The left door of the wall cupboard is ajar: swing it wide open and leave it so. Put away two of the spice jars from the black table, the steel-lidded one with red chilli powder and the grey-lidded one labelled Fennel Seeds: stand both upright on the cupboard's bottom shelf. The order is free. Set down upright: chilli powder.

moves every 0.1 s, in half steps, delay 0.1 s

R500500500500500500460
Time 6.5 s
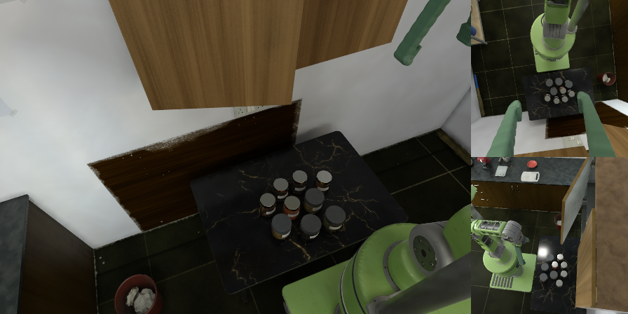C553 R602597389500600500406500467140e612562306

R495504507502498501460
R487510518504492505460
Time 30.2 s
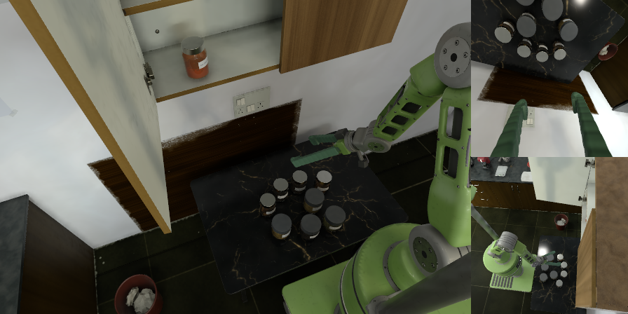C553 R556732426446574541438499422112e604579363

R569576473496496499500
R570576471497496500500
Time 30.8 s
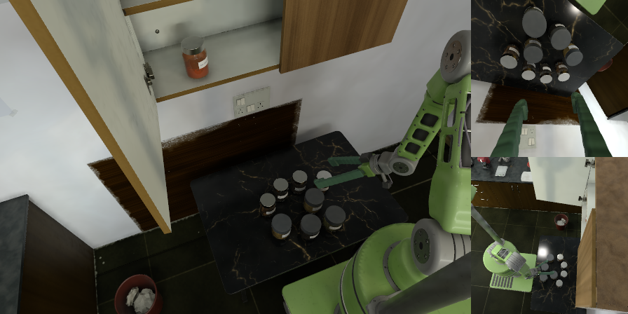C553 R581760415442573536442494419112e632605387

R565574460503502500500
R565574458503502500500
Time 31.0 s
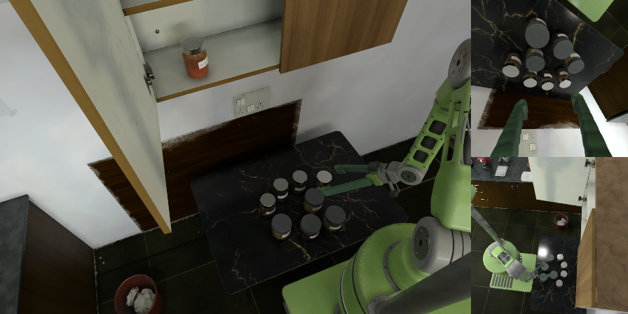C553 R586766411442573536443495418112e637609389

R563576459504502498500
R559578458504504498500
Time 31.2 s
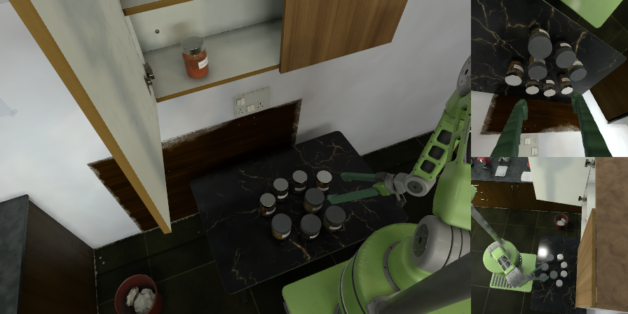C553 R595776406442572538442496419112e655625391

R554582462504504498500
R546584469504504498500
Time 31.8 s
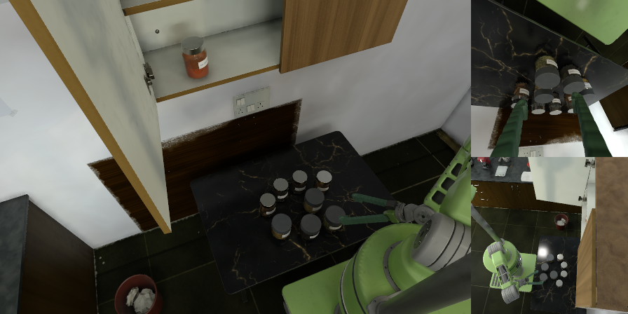C553 R607803397443570543439500421112e674656389

R490532507
R494516505
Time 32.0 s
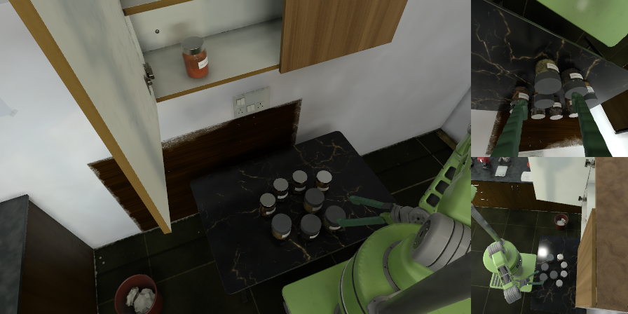C553 R606807398443570543439500421112e673658390

hold
hold
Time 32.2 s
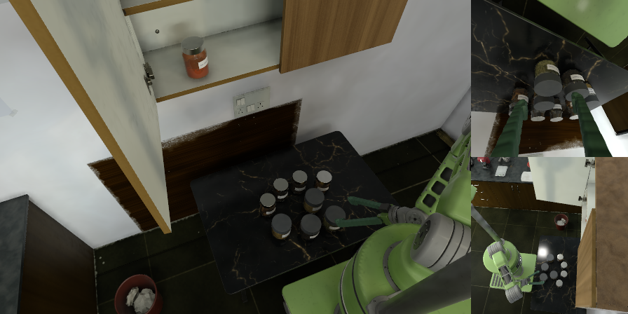C553 R605809399444571543439500421112e671660391

hold
R496516502
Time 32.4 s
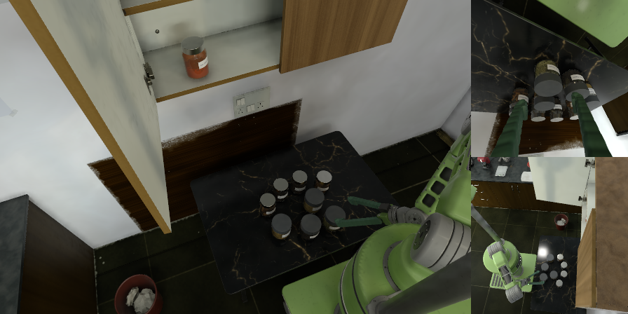C553 R605809399444571543439500421112e671660391

R491534506
R487548508
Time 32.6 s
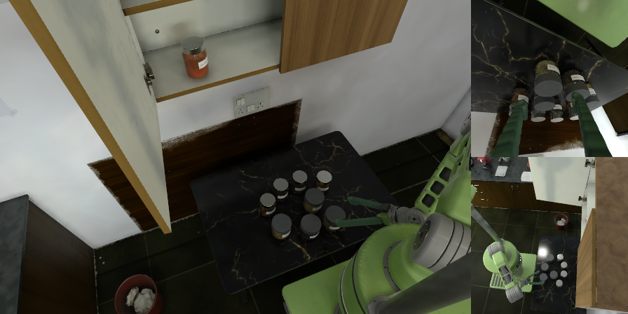C553 R605810399444571543439500421112e671661391

R484554508
R483556510
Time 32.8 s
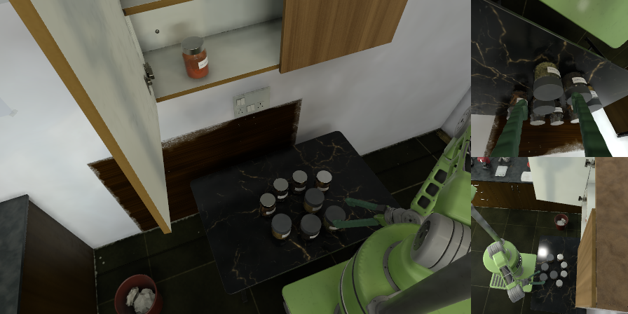C553 R604815400444571543439500421112e669667393

R485554511
R486552510
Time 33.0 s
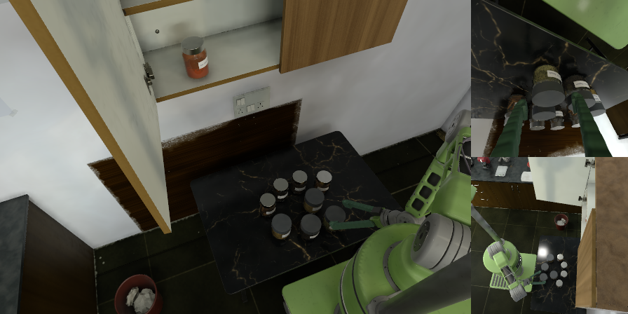C553 R601823401444571543439500421112e665676395

R487548508500500500473
R490538507
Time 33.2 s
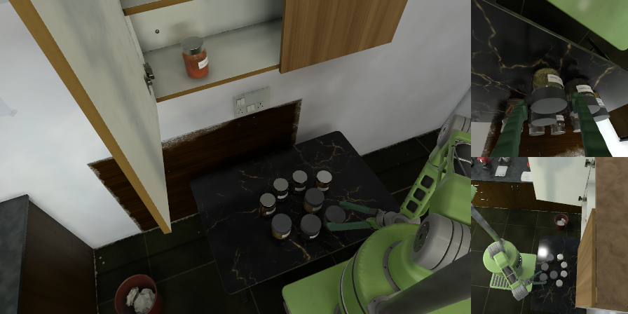C553 R600829402443571543439500420112e662681396

R493526507
R498512503
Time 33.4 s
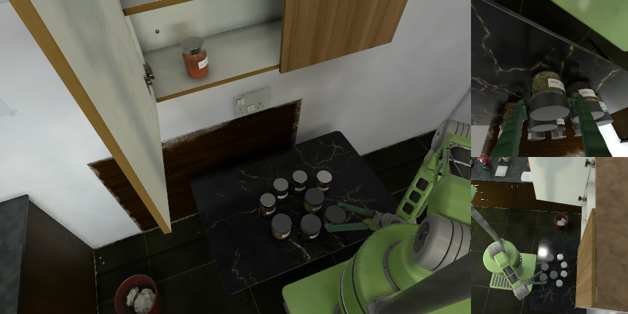C553 R599832403443570543440499420112e661683396

R500504500
hold
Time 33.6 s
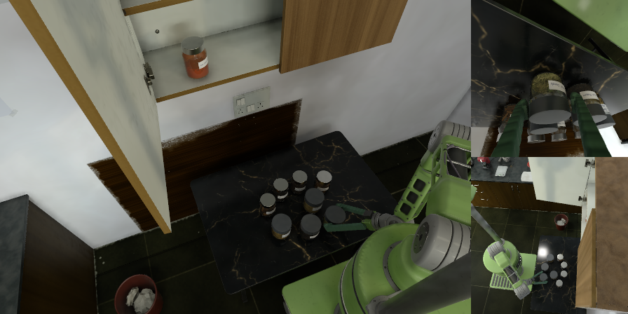C553 R598834404443571543439500420101e660684396

hold
hold
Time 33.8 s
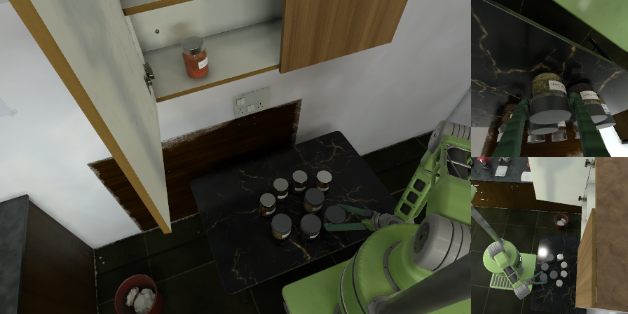C553 R598834404444571543439500420100e660684396

hold
R500482500
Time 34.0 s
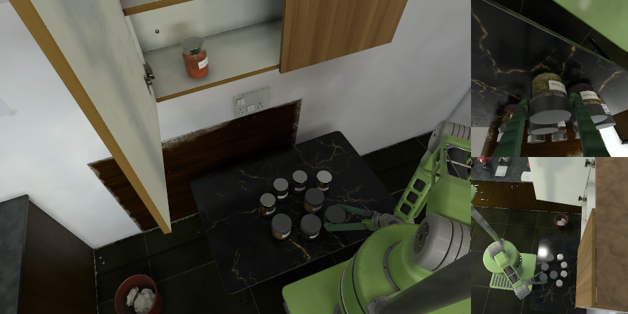C553 R598834404444571543439500421100e660684396

R500458500
R500434500
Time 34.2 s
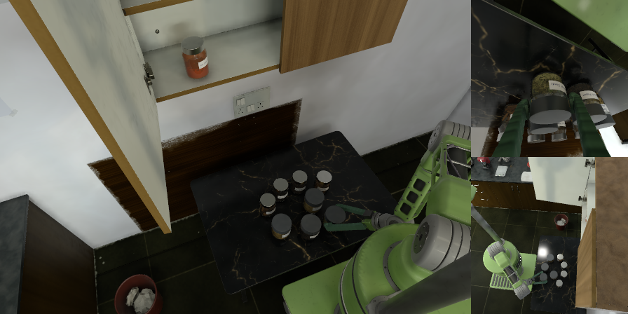C553 R598833403444571543439500421100e660683397

R500416497
R500408500
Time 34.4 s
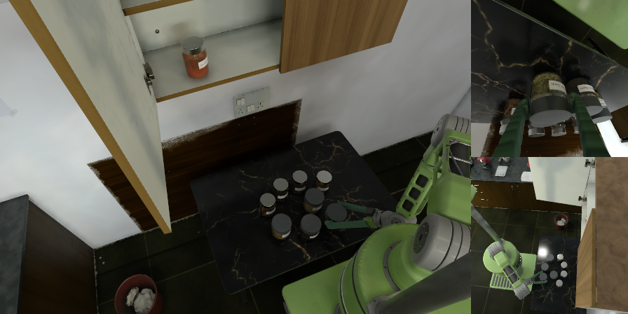C553 R598826404444571543439500421100e660676397

R500410500
R498422499
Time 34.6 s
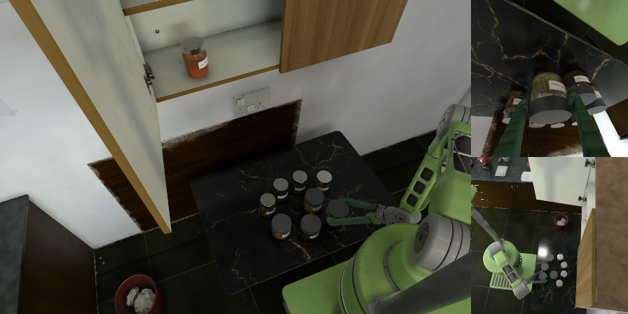C553 R599815403445571543439500421100e660666398

R500436500
R500452500
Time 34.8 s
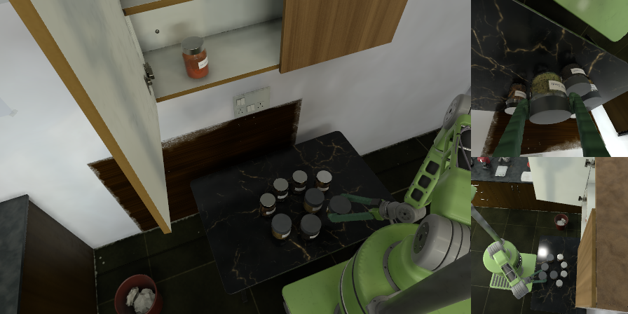C553 R599806403444571543439500421100e660657397

R500466500
R500482500
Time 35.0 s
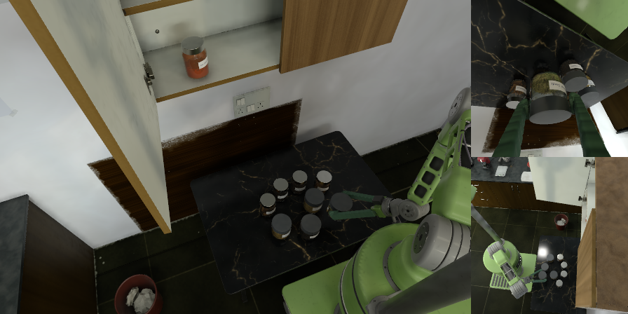C553 R598800403444571543439500421100e660650396

hold
R500500500
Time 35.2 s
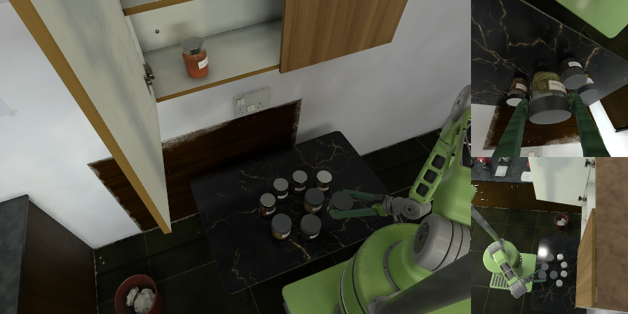C553 R598799403444571543439500420100e660649396

hold
hold
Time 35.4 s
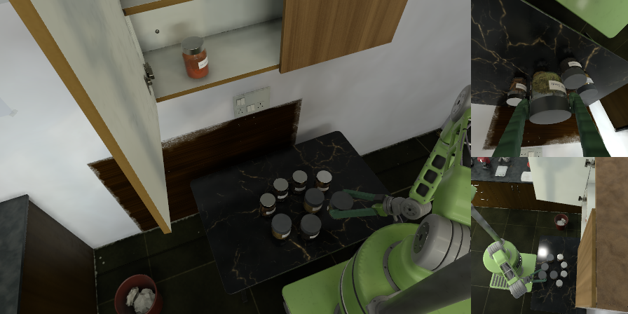C553 R598799403444571543439500420100e660649396

R491484509500502500500
R481468520
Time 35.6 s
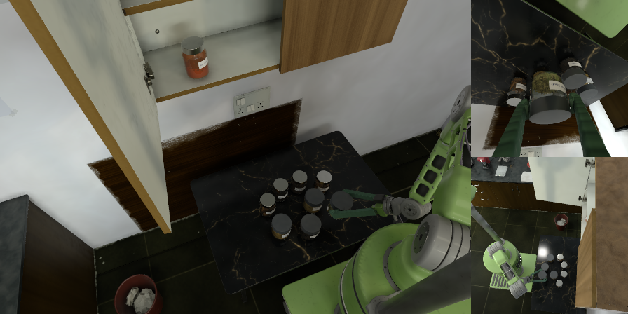C553 R598798404444571543439500421100e659648397

R466450530
R457436536500502500500
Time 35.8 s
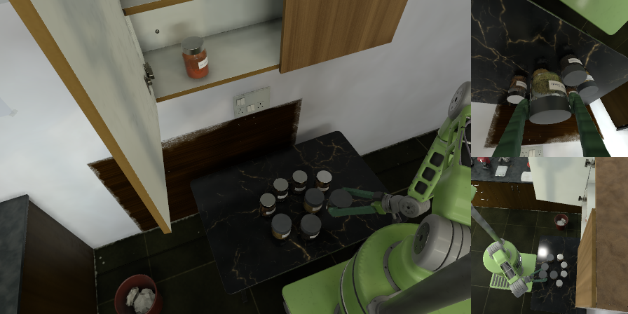C553 R595794406444571543439500421100e652642399

R453426542502504501500
R449422545502504501500
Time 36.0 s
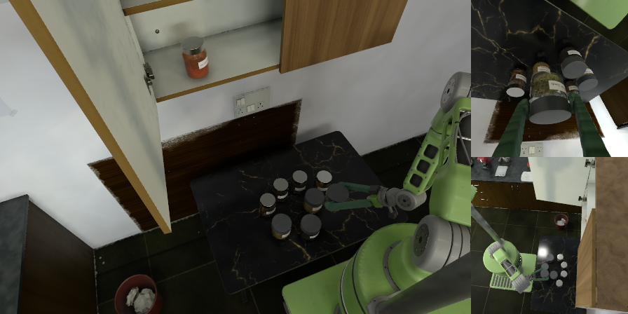C553 R592789410445571543438500422100e647637399

R449420545502504501500
R449418545502504501500
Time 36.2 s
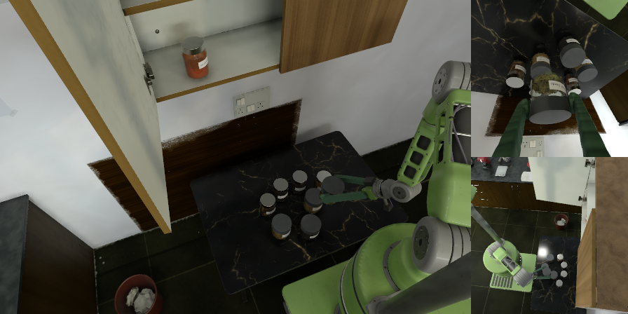C553 R585778416446571545436500423100e632622398

R448418542502504501500
R448418542502506501500
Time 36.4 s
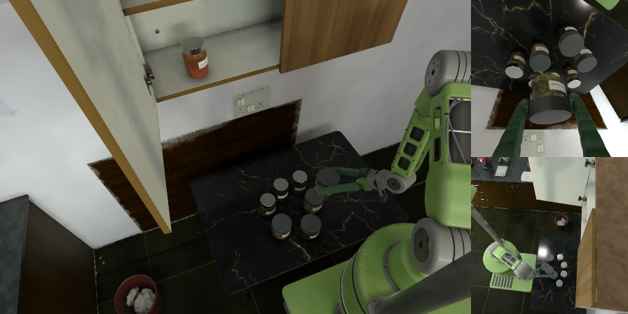C553 R580771420447571545435500424100e627617396

R448416539500506503500
R450414536500508503500
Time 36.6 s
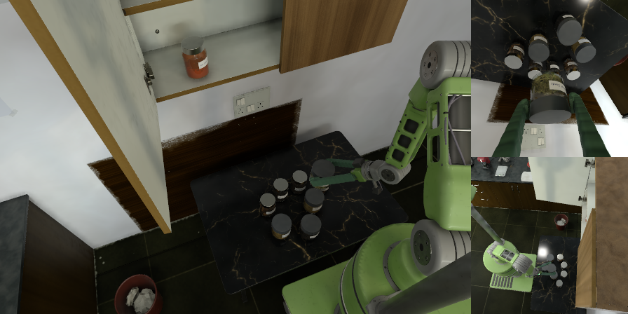C553 R573760425448571547433500426100e615602387

R450412533502508501500
R449412530502508501500
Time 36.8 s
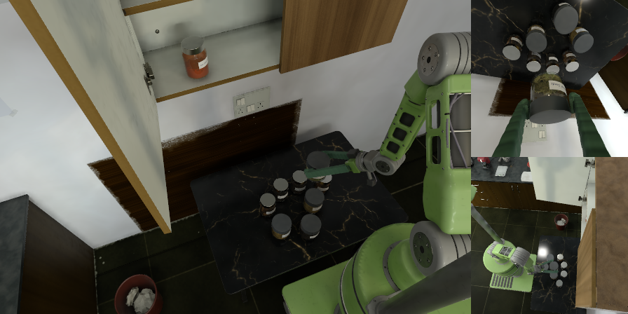C553 R567750429449571548431500428100e608593379

R451410524502510501500
R452406520502512501500
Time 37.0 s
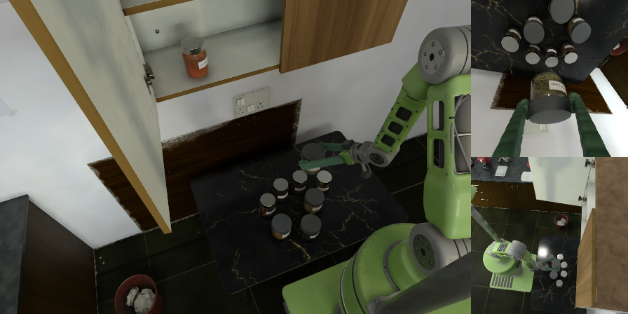C553 R563743432450571550429500430100e606589375

R454406514502512501500
R454406509502514501500
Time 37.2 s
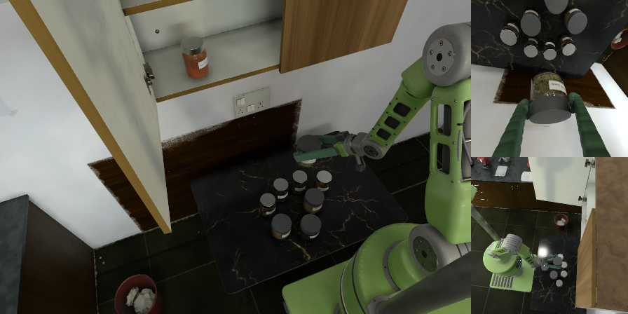C553 R558733434453571552426500433100e601581364

R457404506502514501500
R457402501500512503500
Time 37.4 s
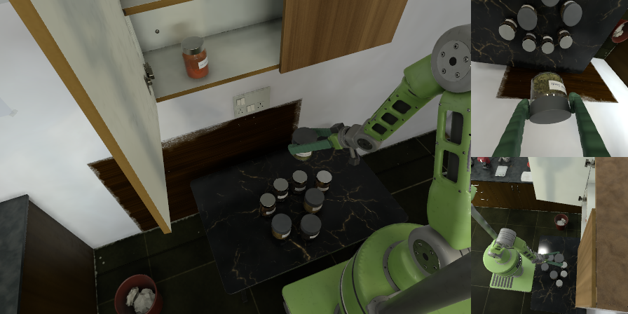C553 R551720436457571556421500439100e598572347

R458400500500512503500
R460402498502512501500
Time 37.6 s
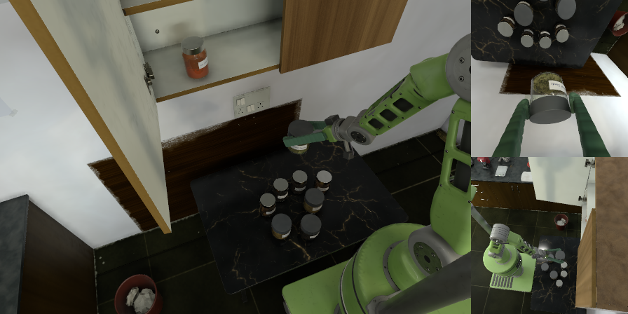C553 R547709436459571558418500443100e599568337

R460402498502510501500
R460402498502508501500
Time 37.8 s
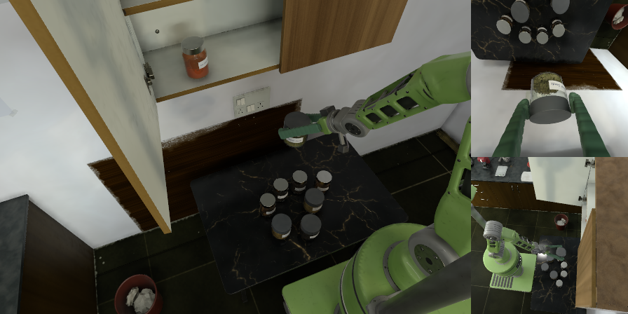C553 R542698435463571560415500447100e601565327

R461402499502506501500
R460404498
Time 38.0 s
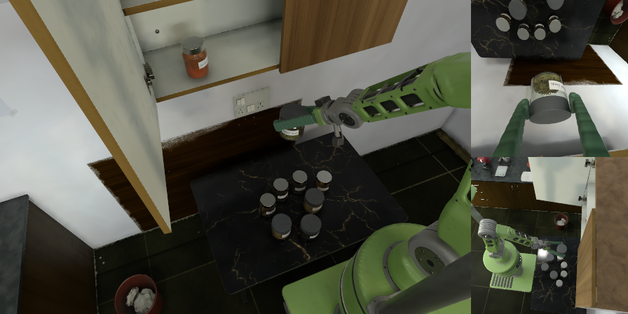C553 R538687435464571561414500449100e603564320

R456404500
R456402503
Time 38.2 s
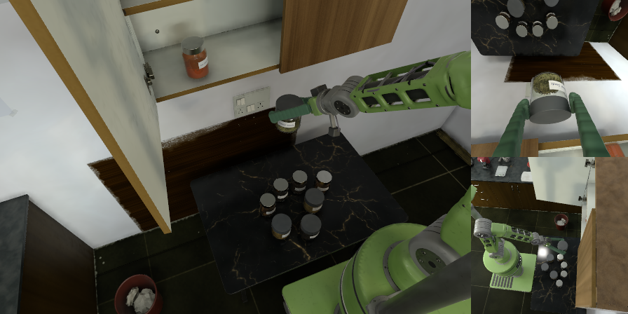C553 R533676435465571561413500450100e605563316

R455404508
R454406514500496503500
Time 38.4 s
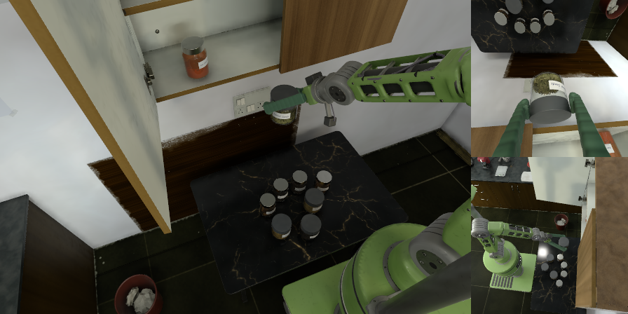C553 R529665436465571561413500450100e606563314

R452408522502494501500
R450412533502494501500
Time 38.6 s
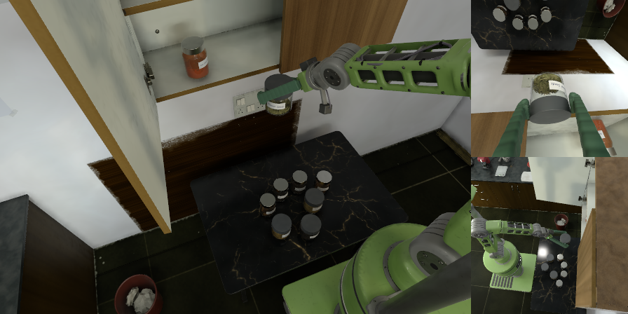C553 R523655438464571560414500449100e605563314

R445424547502494501500
R443438560502494501500
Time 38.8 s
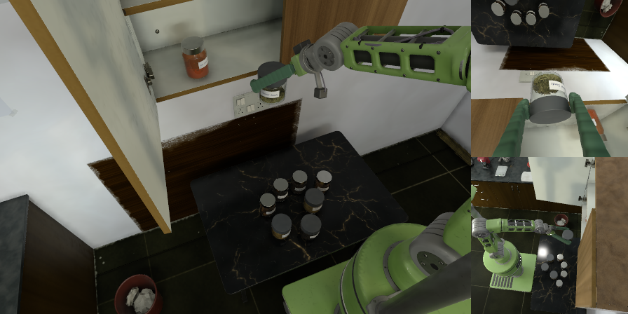C553 R518645442463572559415500447100e602563318

R443456573503494502500
R447468578
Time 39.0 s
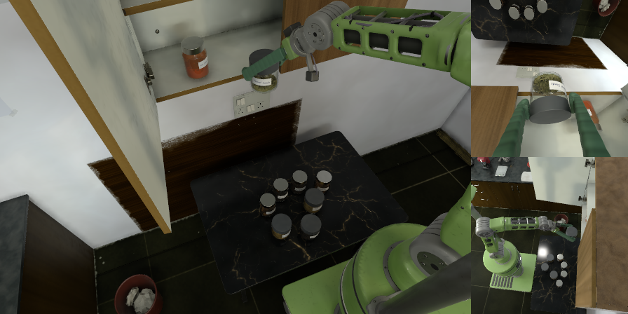C553 R513641447462572558416500445100e600564322

R449482575503498502500
R453492570503498502500
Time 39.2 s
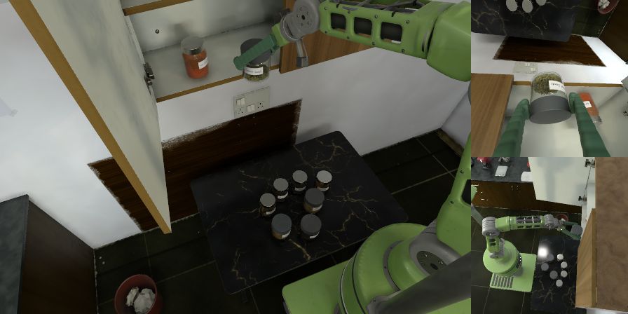C553 R505637457461572558417500444100e592568333

R459498561
R463500555
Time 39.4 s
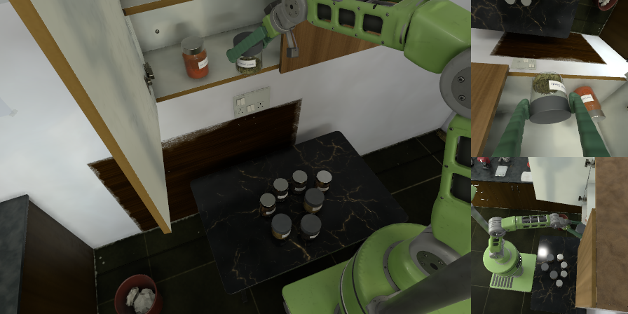C553 R501637463461572557418500443100e589570337

R468504546
R472508539
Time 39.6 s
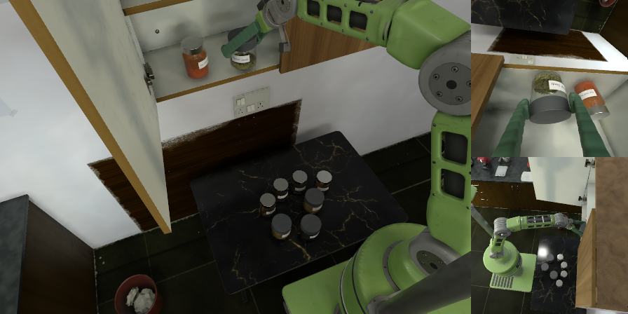C553 R497637470460571558418500443100e585573343

R478510531
R483512524
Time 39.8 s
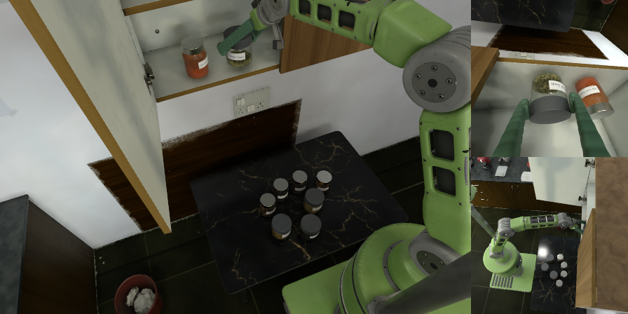C553 R493639475460571558418500443100e581577349

R488516516
R492518511
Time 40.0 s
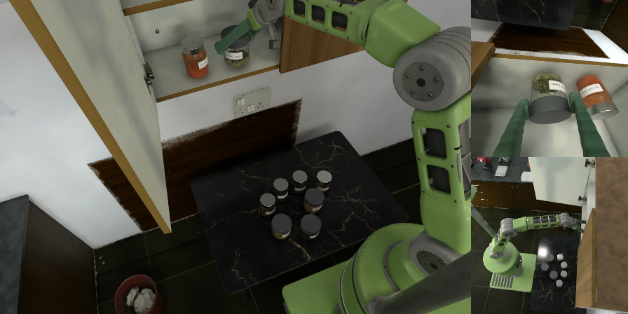C553 R492640478460571558418500443100e580578351

R497516505
R500514500
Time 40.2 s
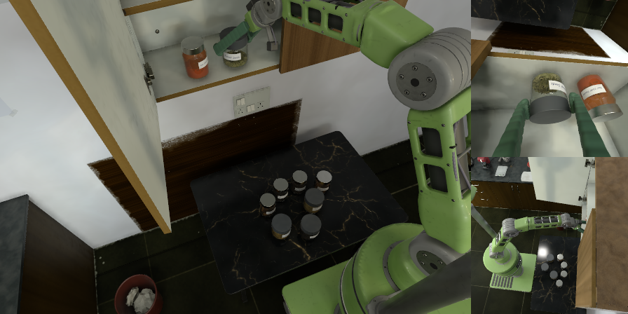C553 R491642479460571558418500443100e579578351

R501508498
hold
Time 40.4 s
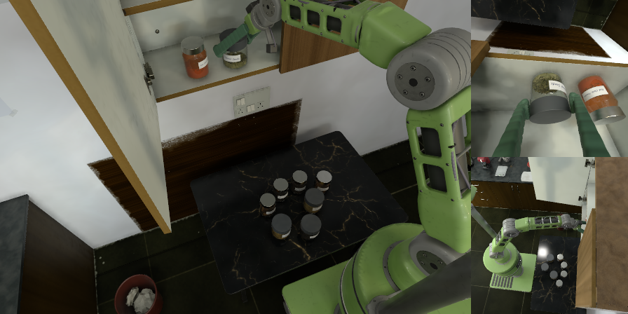C553 R491643479460570559418500443100e579579352

hold
R499504502498500499523
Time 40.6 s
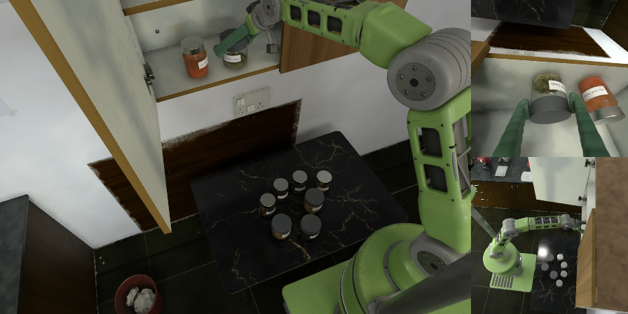C553 R491643479460570558418500443100e579579352

R499502502
hold
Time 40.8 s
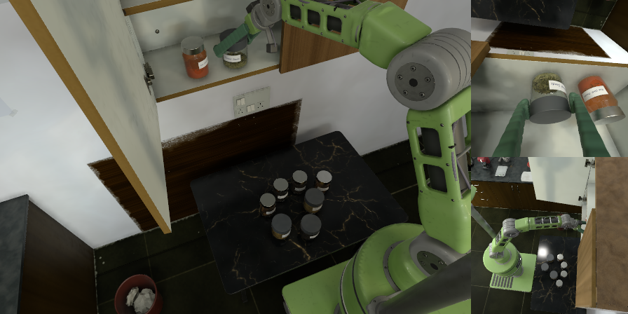C553 R491643479460571558418500443100e579579352

R500502500
hold
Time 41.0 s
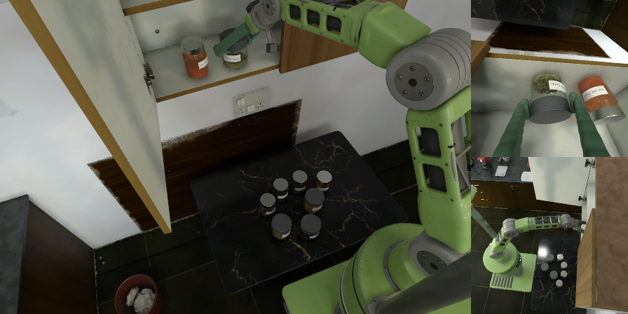C553 R491643479460571558418500443101e579579352

R500500500
hold
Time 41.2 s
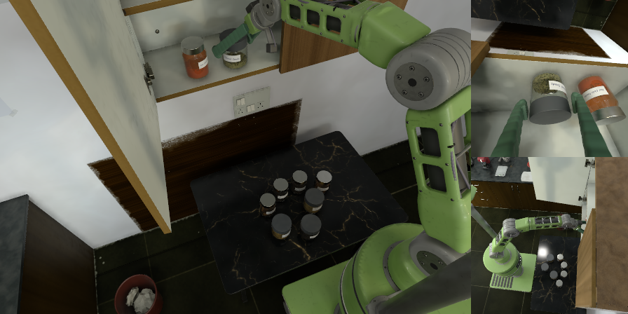C553 R491644479460571558418500443120e579579352

hold
hold
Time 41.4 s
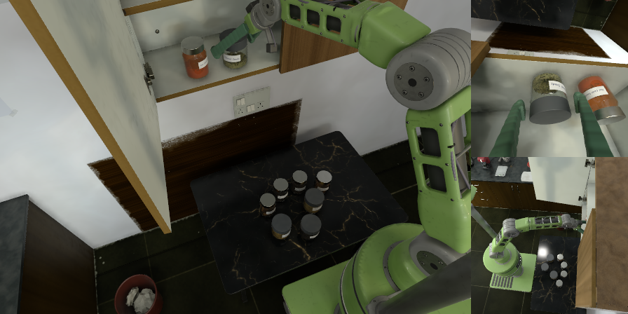C553 R491643479460571558418500443123e579579352

R510500485
R523498467
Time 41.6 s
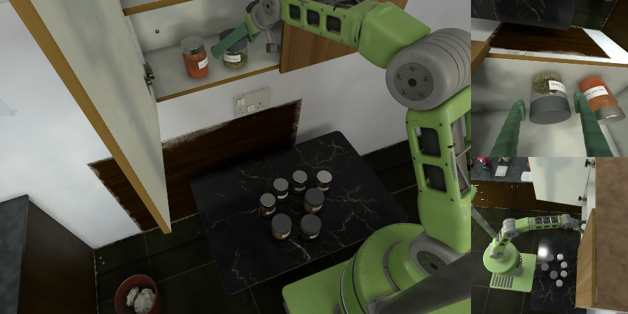C553 R491644479460571558418500443123e579579352

R536494449
R544496438
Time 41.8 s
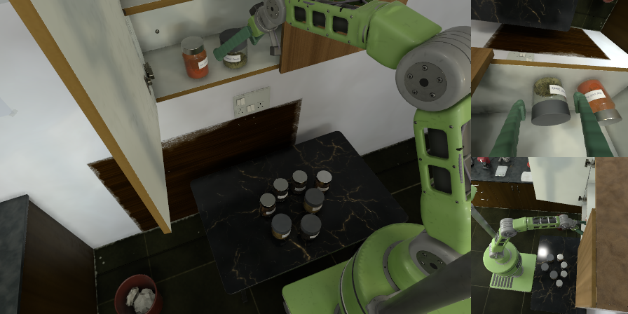C553 R495643472460571558418500443123e584574346

R549498432
R552498427
